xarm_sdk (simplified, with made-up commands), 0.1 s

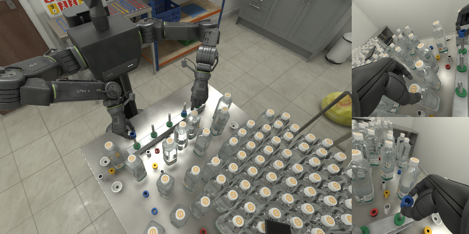R 446 -143 168, 28 29 -91, 71 -71 -1, 11, tips 13 22 104, 14 54 105, 6 38 53, -8 35 48, -18 34 43. L 524 121 249, -10 -10 -99, -75 67 0, 21, tips 13 -16 105, 13 -63 106, 5 -36 62, -8 -34 55, -18 -33 50. Base. Camera 831 -242 823, -43 38 -82, 64 77 3
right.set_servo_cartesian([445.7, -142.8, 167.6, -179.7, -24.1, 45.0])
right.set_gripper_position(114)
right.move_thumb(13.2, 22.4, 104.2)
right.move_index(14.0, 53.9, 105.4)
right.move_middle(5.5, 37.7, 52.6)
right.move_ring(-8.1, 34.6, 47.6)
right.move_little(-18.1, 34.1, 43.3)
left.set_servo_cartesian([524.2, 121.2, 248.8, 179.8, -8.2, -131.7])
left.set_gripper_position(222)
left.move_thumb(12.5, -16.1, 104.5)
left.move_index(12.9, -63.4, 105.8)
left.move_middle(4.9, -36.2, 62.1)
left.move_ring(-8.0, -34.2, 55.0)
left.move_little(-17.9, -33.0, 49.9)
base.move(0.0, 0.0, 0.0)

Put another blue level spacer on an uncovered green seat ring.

right.set_servo_cartesian([446.1, -143.3, 146.1, -179.7, -24.1, 45.0])
right.set_gripper_position(0)
right.move_thumb(16.2, 36.4, 100.2)
right.move_index(15.5, 39.9, 101.0)
right.move_middle(5.5, 37.8, 52.5)
right.move_ring(-9.1, 35.6, 46.6)
right.move_little(-18.1, 35.1, 42.3)
left.set_servo_cartesian([524.2, 121.1, 248.9, 179.7, -8.2, -131.7])
left.set_gripper_position(225)
left.move_thumb(12.4, -16.2, 104.5)
left.move_index(12.9, -63.2, 105.8)
left.move_middle(4.8, -36.3, 61.8)
left.move_ring(-8.0, -34.2, 54.2)
left.move_little(-17.4, -33.1, 49.5)
base.move(0.0, -0.1, 0.0)
